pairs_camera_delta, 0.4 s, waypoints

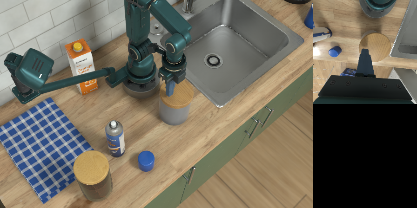R 43 -39 1158, -4 53 84, 74 -55 38, 0. Camera 1133, 3 -53 -85

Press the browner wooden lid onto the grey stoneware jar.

position x=+26 y=-12 z=+25 rotation rx=+0.2 ry=+0.2 rz=-0.1 grip=+1
